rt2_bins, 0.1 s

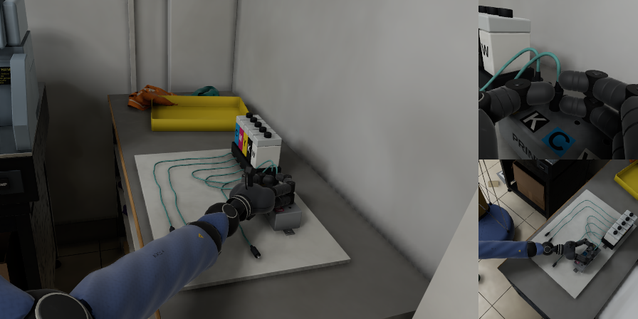R 1036 190 87, 76 64 -5, 65 -76 6, 4, tips 0 -15 158, 15 9 160, -15 12 160. Base. Camera 599 -710 620, 31 85 -44, 95 -31 7

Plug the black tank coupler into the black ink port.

0 128 128 128 128 128 128 255 128 122 131 128 134 130 128 133 129 128 128 128
